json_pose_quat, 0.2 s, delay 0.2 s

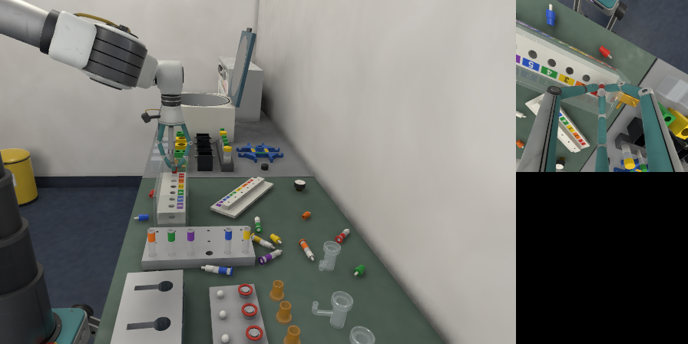R 438 217 96, 1 0 -100, 0 100 0, 14, tips 0 -14 198, 10 7 198, -12 7 198. Base. Camera 569 -812 541, 13 91 -40, 99 -11 8
{"arm": {"position": [0.438, 0.217, 0.096], "rotation": [0.007, 0.000, 1.000, -0.001], "gripper": 0.014, "thumb": [0.000, -0.014, 0.198], "index": [0.010, 0.007, 0.198], "middle": [-0.012, 0.007, 0.198]}, "base": [0.000, 0.000, 0.000]}

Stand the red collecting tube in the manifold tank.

{"arm": {"position": [0.438, 0.209, 0.121], "rotation": [0.007, -0.004, 1.000, -0.001], "gripper": 0.018, "thumb": [0.000, -0.019, 0.198], "index": [0.014, 0.008, 0.198], "middle": [-0.015, 0.007, 0.198]}}
